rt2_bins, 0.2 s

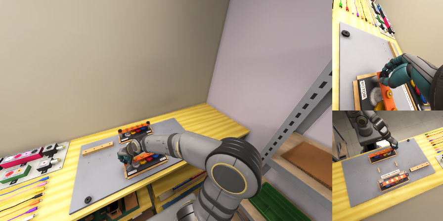R 405 168 96, 4 3 -100, 76 64 5, 16, tips 12 25 104, 20 53 106, 5 54 105. Base. Camera 20 122 625, 76 -35 -55, -42 -91 0

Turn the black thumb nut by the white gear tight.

0 127 129 128 128 128 105 251 128 126 129 128 128 128 128 129 128 128 128 128
